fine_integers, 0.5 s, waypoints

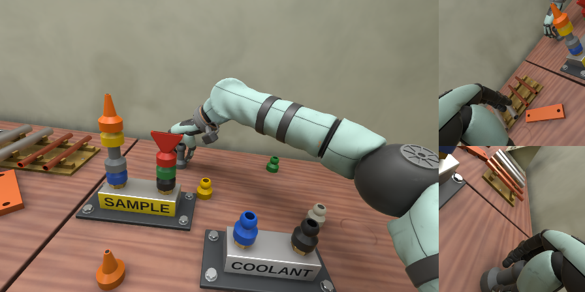R 763 -97 34, 12 -1 -99, 63 78 7, 25, tips 13 19 105, 18 56 106, 3 58 105. L 598 282 203, 0 0 -100, -91 42 0, 81, tips 13 10 103, 18 -89 104, 3 -90 105. Base. Camera 317 -29 303, 83 -32 -46, -29 -95 14
76253,-9732,3383,10156,28541,513,2513,1305,1942,10455,1808,5640,10578,335,5789,10547,59758,28219,20348,16881,-26476,-6,8060,1272,1031,10332,1782,-8904,10426,341,-8953,10525,0,0,0

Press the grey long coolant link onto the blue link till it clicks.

76245,-9699,3162,10148,28548,514,0,1315,2772,10462,1812,4332,10597,336,4682,10556,59769,28224,20335,16880,-26472,-13,8060,1272,1032,10332,1782,-8904,10426,341,-8953,10525,10,-18,2
